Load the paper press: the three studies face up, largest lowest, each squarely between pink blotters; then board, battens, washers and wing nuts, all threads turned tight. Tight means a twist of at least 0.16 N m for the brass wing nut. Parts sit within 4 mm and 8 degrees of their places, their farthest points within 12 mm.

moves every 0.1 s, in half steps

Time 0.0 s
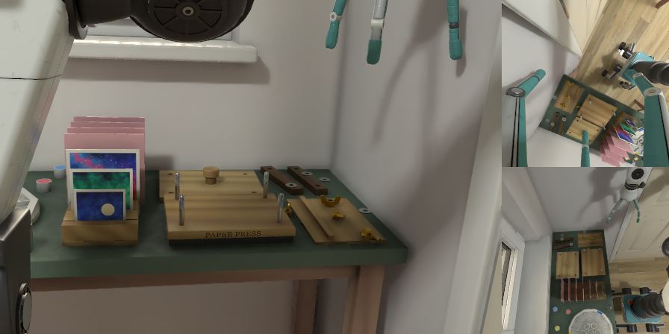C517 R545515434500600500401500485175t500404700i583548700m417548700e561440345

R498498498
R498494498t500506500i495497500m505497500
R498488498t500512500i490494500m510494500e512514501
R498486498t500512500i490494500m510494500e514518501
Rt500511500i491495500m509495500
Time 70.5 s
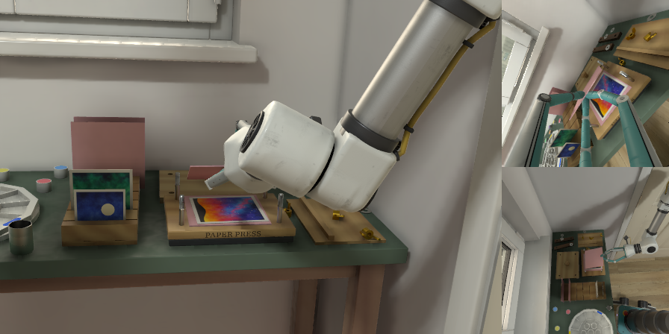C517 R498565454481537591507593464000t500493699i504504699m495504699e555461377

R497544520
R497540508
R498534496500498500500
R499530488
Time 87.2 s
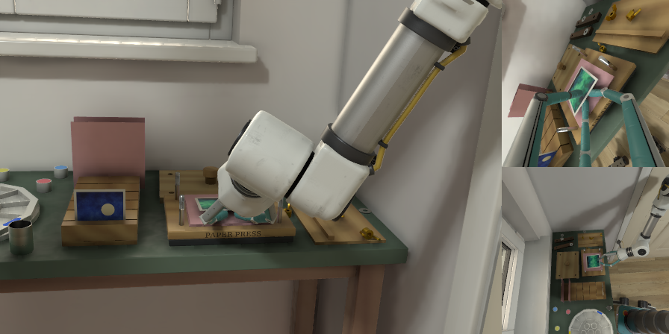C517 R498582457486556582510583445013t500487700i511507700m489507700e553465382

R496490498474498496500
R497494490
R499496482
R500494478
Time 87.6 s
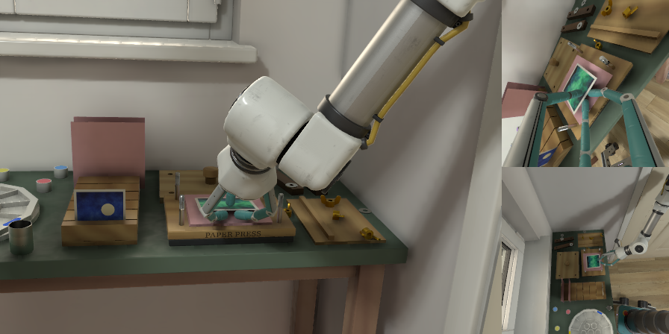C517 R498582455487567573512574434013t500487700i511507700m489507700e554461380

R500490476
R502486476
R501488482
hold
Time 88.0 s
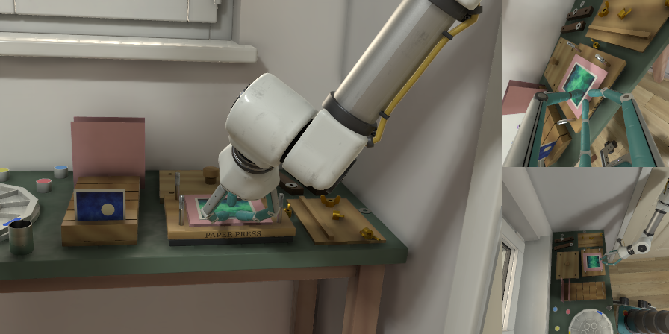C517 R498580451487567573512574434013t500487700i511507700m489507700e555459377

hold
hold
R496486498501512508500t500498500i502501500m498501500
R496472500503524516500t500495500i505503500m495503500
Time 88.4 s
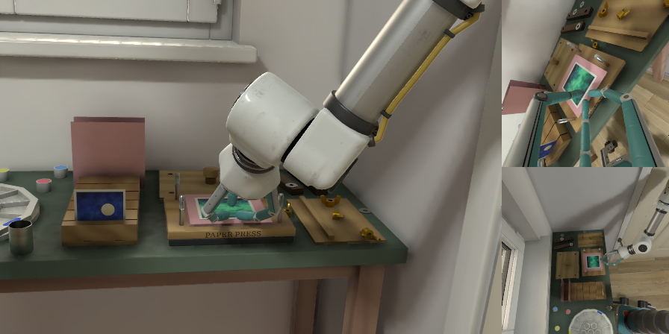C517 R498580451487567573510575434014t500487700i511507700m489507700e555459377

R494450506504548532500
R491436517505568546500
R487440543504584558500i501500500
R485452569503590564500e491526535
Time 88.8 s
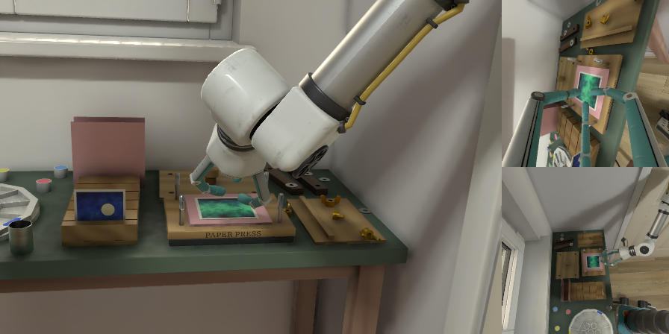C517 R498571454498563577469573439024t500482700i516509700m484509700e555459376

R483462589503594566500e486538553
R479464595503594568500e481540563
R473464592501594568500
R466462586499594568500
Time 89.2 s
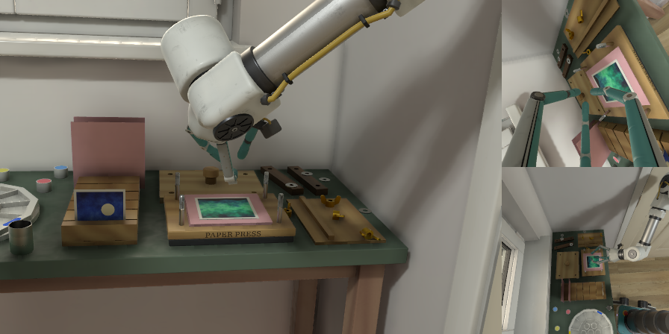C517 R496565470514565574417549473024t500482700i516509700m484509700e552466386

R456458579495594568500
R447454572493592566500
R433452565489592563500
R421454560485590561500e453526599
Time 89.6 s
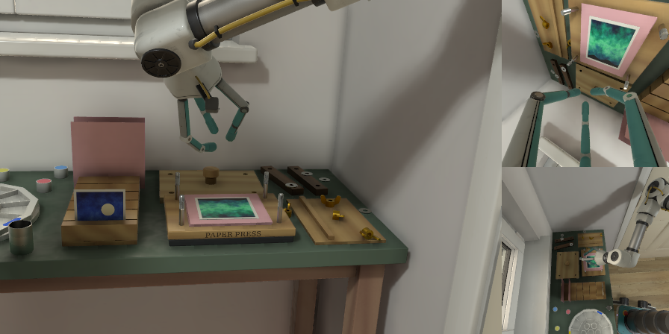C517 R489558483524576561404512524024t500482700i516509700m484509700e546473400

R404456557480588557500
R392460554474586554500
R376464551468584550500
R366466546464582548500
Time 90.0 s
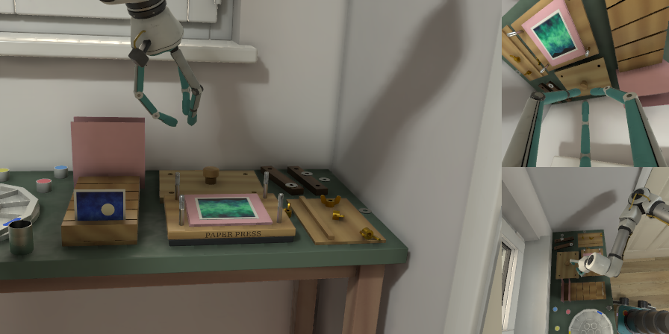C517 R472553491522590537428490569024t500482700i516509700m484510700e534478420

R358466544461580545500e396518609
R361472540461576543500e399514593
R377488533467566538500
R404508525474552530500
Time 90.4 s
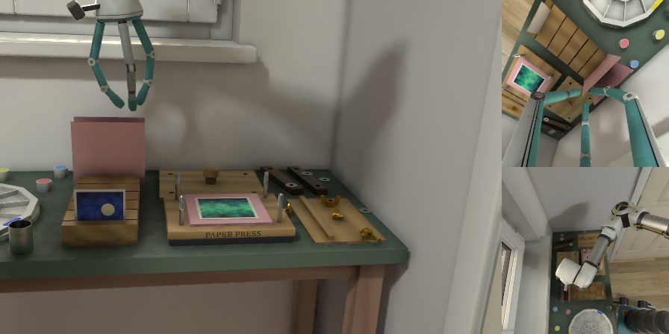C517 R447549497508599508469495595024t500482700i516509700m484510700e515481437

R441520514485532519500
R471524506493516512500
R492518499
hold
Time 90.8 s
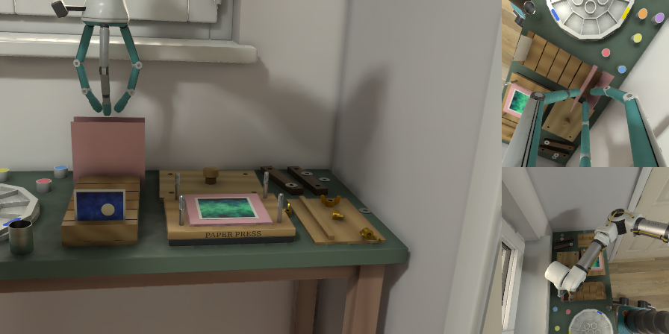C517 R439553499500600500483500599024t500482700i516509700m484510700e510485440

hold
R498498498
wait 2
R498502498
R496508498
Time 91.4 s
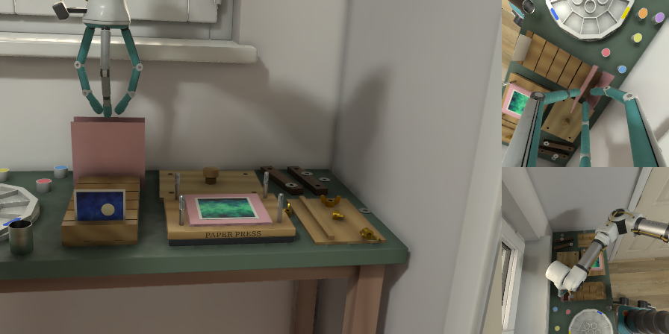C517 R440554499499600500483500599024t500482700i516509700m484510700e510485439

R496516498500500498500
R496522498
R498524496
R498522496
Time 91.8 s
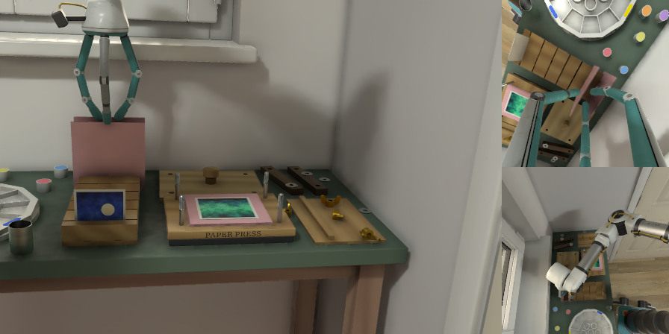C517 R439557498500600500483500599024t500482700i516509700m484510700e509486439

R498518494
R498512494
hold
hold
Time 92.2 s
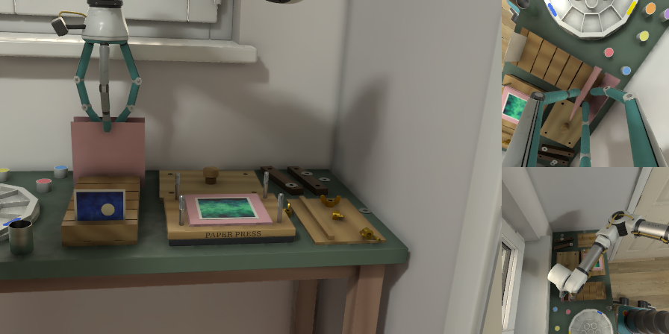C517 R439560498500600500483500599024t500482700i516509700m484510700e509488438

hold
Rt500506500i495497500m505497500
hold
Rt500506500i495497500
Rt500506500i495497500m505497500
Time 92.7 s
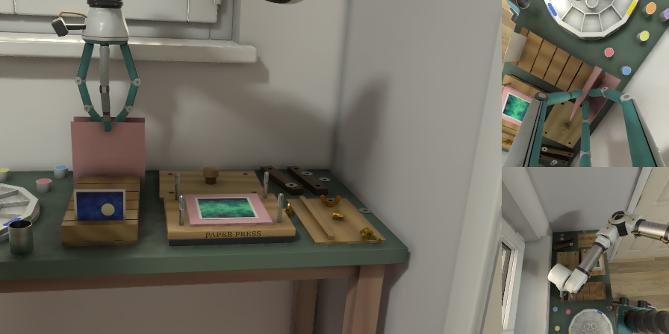C517 R439560498500600500483500599013t500488700i511506700m488507700e509488438

Rt500506500i495497500
Rt500506500i495497500m505497500
Rt500501500i499500500m505497500
hold
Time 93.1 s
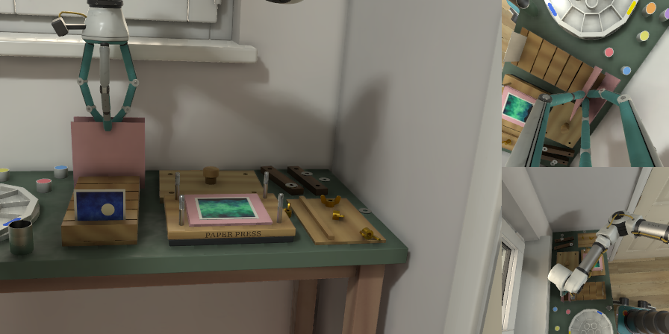C517 R440560498500600500483500599004t500492700i507505700m493505700e509487438

Rt500503499i497498499m502498499
Rt500508497i492495497m506496497
Rt500510497i490494496m508494496
Rt500509497
hold
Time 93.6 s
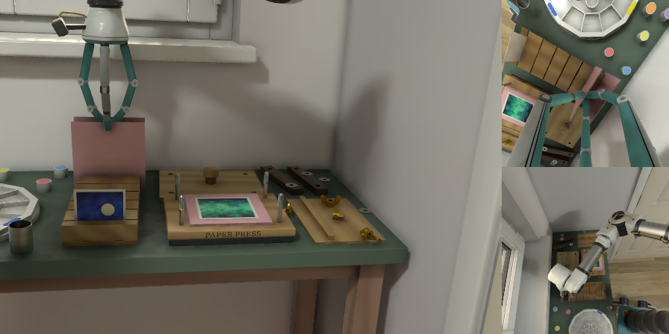C517 R440560498500600500483500599000t500494700i505504699m495504700e509488438

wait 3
R498490498
R498478498
R498456500
R504440500
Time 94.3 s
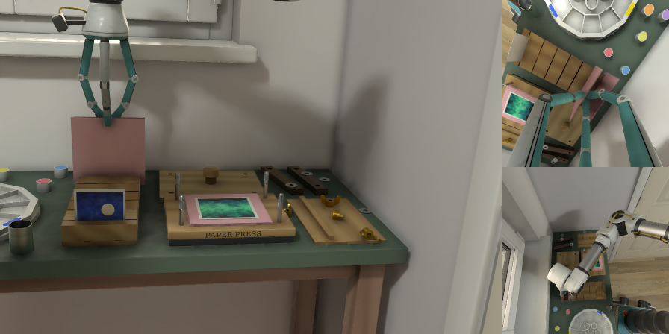C517 R440557498500600500483500599000t500494700i505504699m495504700e509486439

R530432502504496496500
R564432507509494493500
R595436511513492489500e566454475
R615440512515490487500e575452463
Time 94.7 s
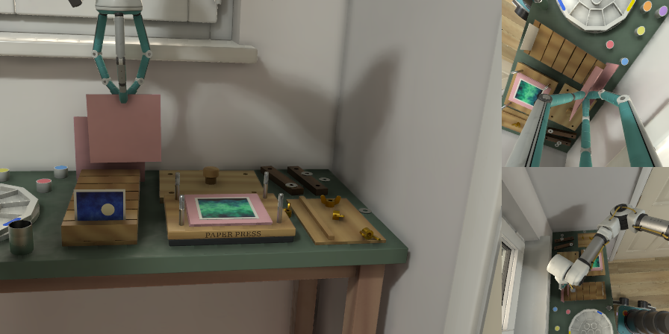C517 R449546500503600505481496598000t500494700i505505699m495504700e516481437

R624448505517484481500e578454454
R625454493522476472500e576460443
R615470468525466460500e571468437
R600484445528456448500
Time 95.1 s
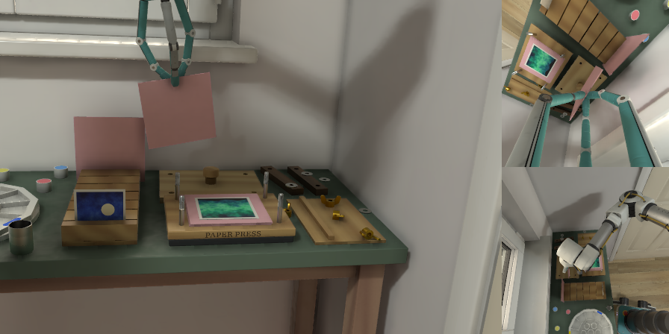C517 R471538500516597518467488594000t500494700i505505699m495504700e529473428

R583496428528450442500
R572504421527446438500
R562510416525444436500
R556514416523442435500
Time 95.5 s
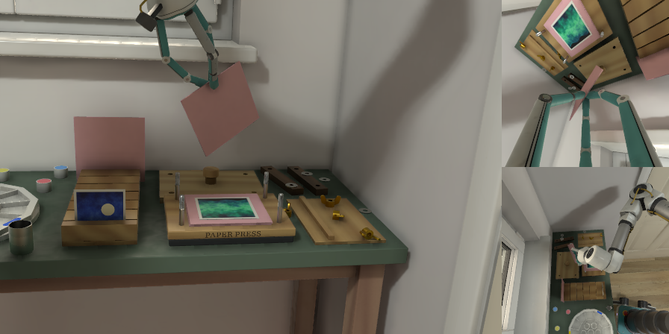C517 R487538489539582542436491576000t500494700i505505699m495504700e538473416

R546518415519440435500
R538522417515436433500
R526528418509434430500
R518532419505432428500i494493497e524498440
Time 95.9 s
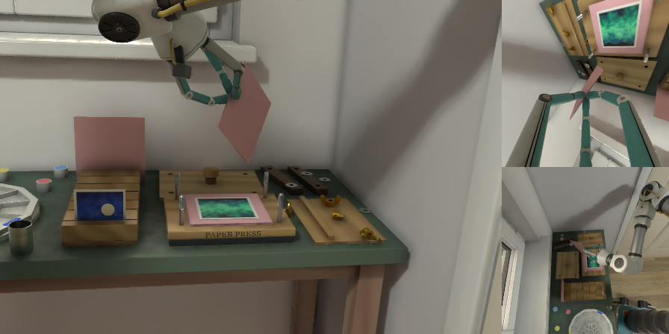C517 R495540478546563563415511551000t500494700i505504699m495504700e544474403

R510534419503432426500
R508536420501430426500e523494435
R507538426497430426500i492494497e523490428
R509538432497428426500e526480424
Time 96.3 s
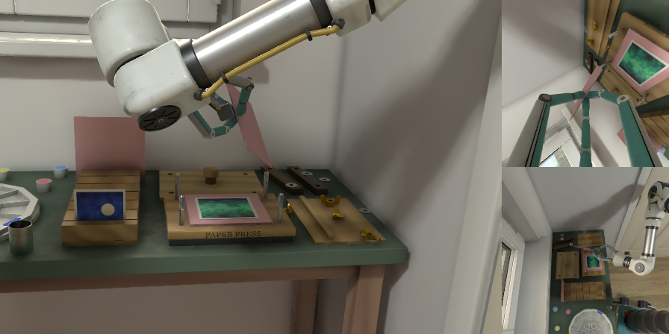C517 R497546465537541584416554511000t500494700i505504699m495504700e548474393

R510538443495428425500e527466428
R510538451495426427500e527456432
R511538461493426429500
R510538467493426431500
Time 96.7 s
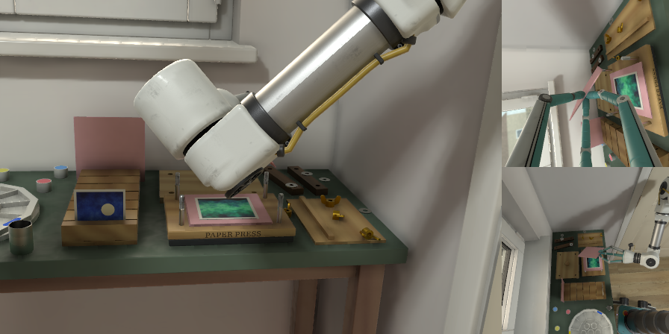C517 R498552457514531594450584479000t500494700i505504699m495504700e552469382

R512538473491428433500
R512536477491432437500
R509528481492446449500
R507518486495462464500
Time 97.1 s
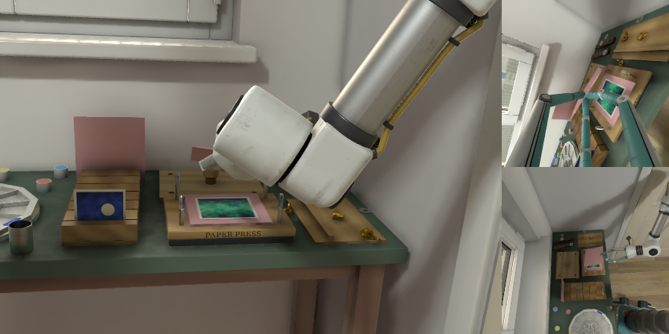C517 R498559453488536593496593464000t500494700i505504699m495504700e555459376

R503508492497480480500
hold
hold
R498498500500498500500
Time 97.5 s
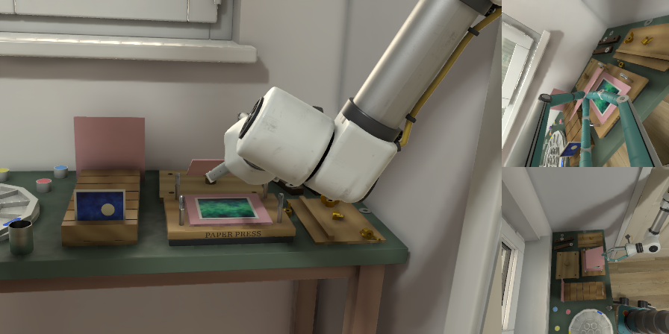C517 R499561451483538591507593463000t500494700i505504699m495504700e555457374

hold
hold
R496496500
hold
R496498500
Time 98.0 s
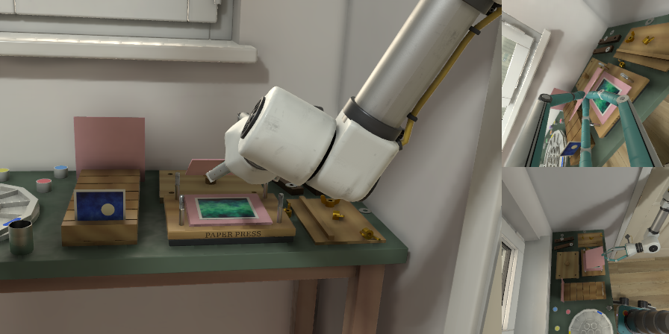C517 R498561452483538591507593463000t500494700i505504699m495504700e556457374

R498502504
R495510508
R493522516
R490534521502502500500
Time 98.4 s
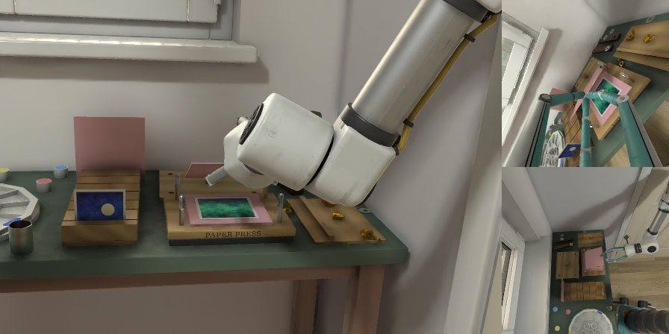C517 R498562453483538591507593463000t500494700i505504699m495504700e555459376

R492540523
R493542518
R496538506
R498532494
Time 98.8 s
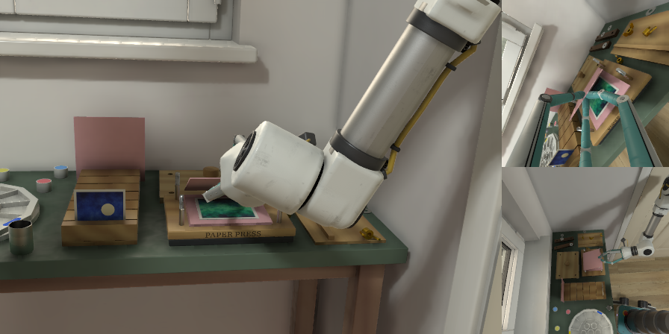C517 R497570456483537591507593464000t500494700i505504699m495504700e553466381

R499530486
R499530484498500500500
R499530486
R501530488
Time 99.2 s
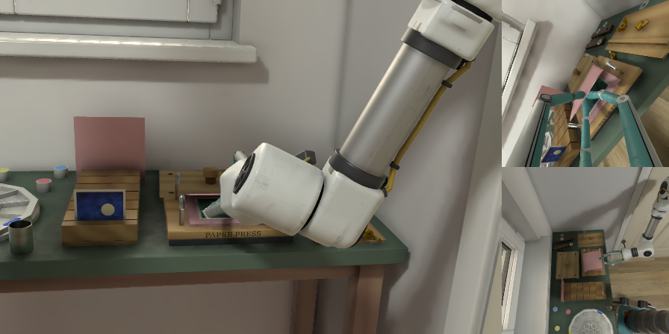C517 R498576454483537591507593463000t500494700i505504700m495504700e552470383

R501530488
R499528490
R498522494
R498514496i493494496
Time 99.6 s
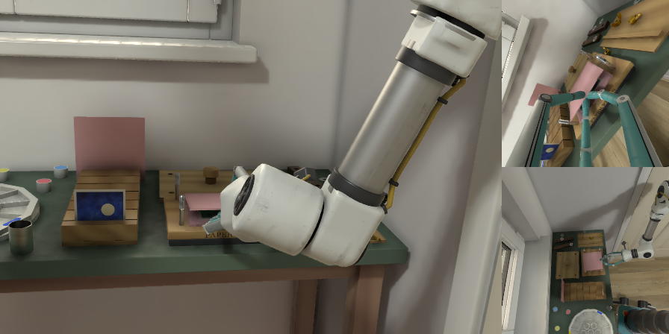C517 R498581453483538591507593463000t500494700i505504700m495504700e550474384

Rt500505498i496496497m504496497
Rt500498499i502499499m498499499
Rt500494500i506501500m495501500
Rt500494500i506502500m494502500
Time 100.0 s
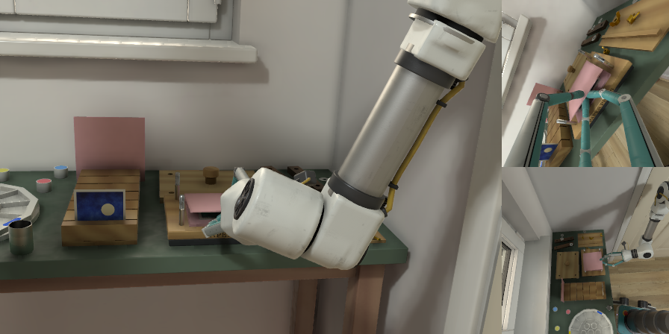C517 R498582453483538591507593463007t500489699i508505699m492505699e550474385

Rt500495500i505502500
Rt500499500i502501500m498501500
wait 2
R498496500
hold
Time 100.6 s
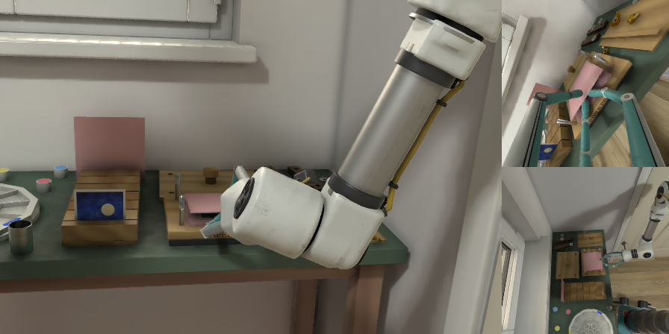C517 R498581453483538591507593463013t500487700i511507699m489507699e550474385

R498494502488500497500
R498492502476500494500
R498488502466500494500
R496488502462500493500
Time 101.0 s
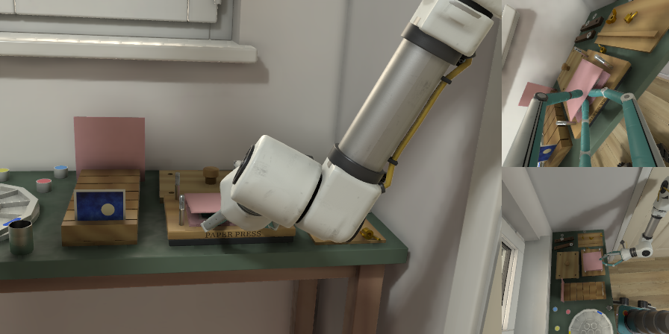C517 R498581453485550585509586450013t500487700i511507699m489507699e552469382

R496488502462500493500
R496488504464500495500
R496490498474500496500
R497494492
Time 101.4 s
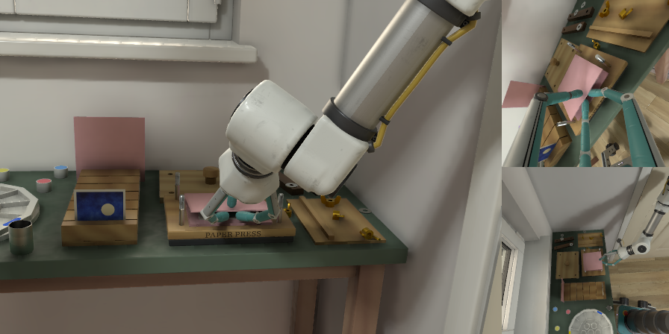C517 R498581452487566574512575435013t500487700i511507699m489507699e555461379

R499496484
R499496480
R502490476
R502486476
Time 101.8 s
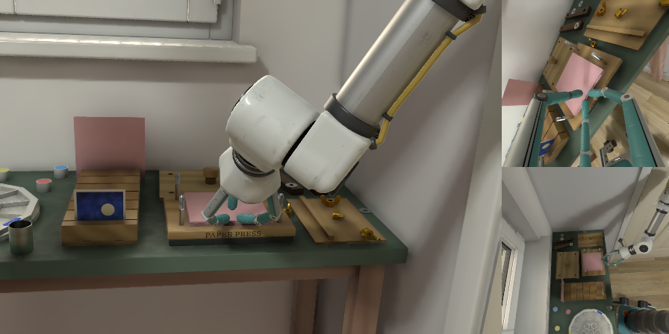C517 R499581450487567573512574434013t500487700i511507699m489507699e555459377

R501486482
hold
R496496496
hold
hold
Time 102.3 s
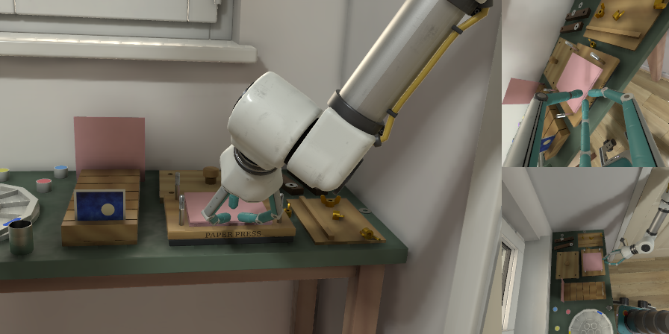C517 R499580447487567573512574434013t500487700i511507699m489507699e555458375

hold
R496498506t500497500i502501500m497501500
R495496516t500493500i505503500m495503500
R492496533m495503500
R491494547
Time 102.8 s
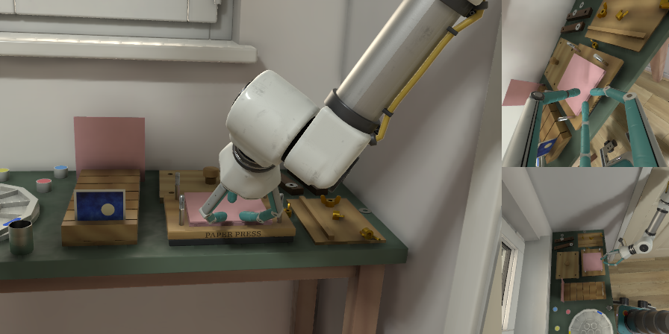C517 R498579451487567573512574434024t500481700i516509699m484509699e555458376

R488494557
R487494561
R485494563
R485494565498500500500
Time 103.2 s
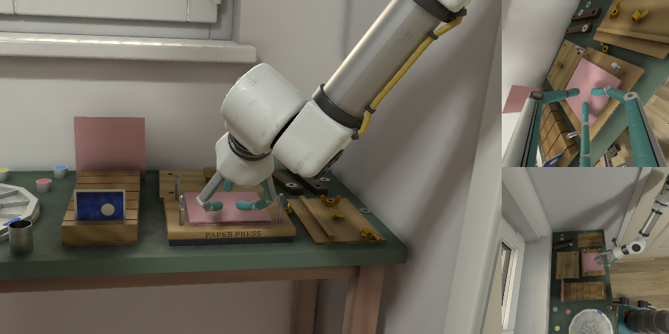C517 R497579460487567573512574434026t500480700i516509699m483510699e554461380

R485494567492500499500
R485494569486500497500
R485494569480500497500
R485496569474500494500
